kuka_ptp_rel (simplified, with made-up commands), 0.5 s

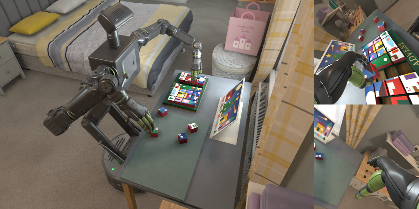R joints 99 94 -59 120 -87 91 -154, 351 -409 1177, 0 -1 -100, 100 0 0, 96, tips 15 -12 123, 21 106 124, 4 106 125, -13 107 122, -28 104 102. L joints 58 81 -77 91 129 -59 -89, 397 381 879, 8 -7 -99, -19 98 -8, 41, tips 15 -18 124, 24 -74 125, 6 -74 125, -10 -43 56, -22 -42 51. Torso joints 434. Base. Camera 692 -1000 1909, -29 67 -68, 93 36 -4

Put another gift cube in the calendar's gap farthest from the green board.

R: PTP_REL {A1 -0.02, A2 0.06, A3 -0.02, A4 0.03, A5 0.01, A6 -0.05, A7 -0.02}
L: PTP_REL {A1 2.90, A2 -4.37, A3 -2.43, A4 -23.79, A5 4.70, A6 -18.81, A7 -23.69}
L: GRIP(26.1)
